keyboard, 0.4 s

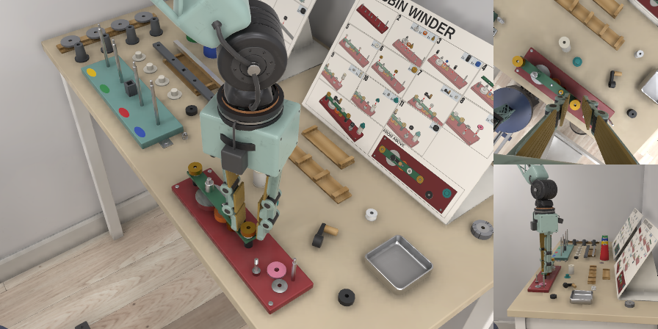R -1 708 574, 0 100 0, 90 0 -44, 34. Camera 1602, -1 71 70, 100 1 0

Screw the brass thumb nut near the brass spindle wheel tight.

> a2 s5 x1
